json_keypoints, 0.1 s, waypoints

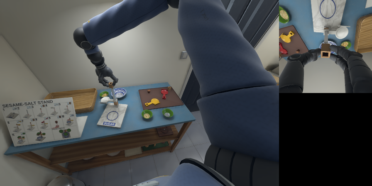R 784 -47 285, 26 -18 -95, 49 87 -3, 22, tips 0 -22 175, 15 22 177, -15 22 177. Base. Head -22 40. Camera 136 -35 702, 71 -28 -64, -37 -93 0
{"arm": {"points": [752.8, -25.7, 398.8, 774.2, -65.1, 285.6, 794.6, -28.8, 284.5], "thumb": [0.0, -22.4, 175.1], "index": [15.2, 21.7, 177.2], "middle": [-15.2, 21.7, 177.2]}, "base": [0.0, 0.0, 0.000], "head": [-0.377, 0.695]}

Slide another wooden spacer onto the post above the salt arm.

{"arm": {"points": [752.9, -25.7, 390.8, 777.6, -59.0, 277.4, 791.2, -34.9, 276.7], "thumb": [0.0, 0.6, 164.4], "index": [15.2, 2.1, 170.1], "middle": [-15.2, 0.7, 169.3]}, "head": [-0.369, 0.697]}
